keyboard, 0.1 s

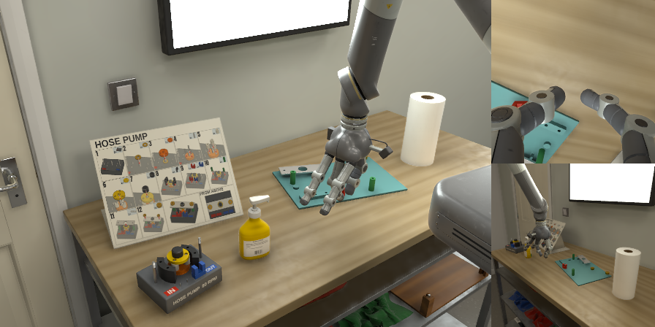R 241 600 1007, -2 100 1, -71 -1 -70, 18, tips 0 -22 176, 30 125 157, 0 19 178, -30 122 159. Base. Camera 1535, -1 46 89, 100 1 0

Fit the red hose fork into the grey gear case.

> d3 f2 w22 x1
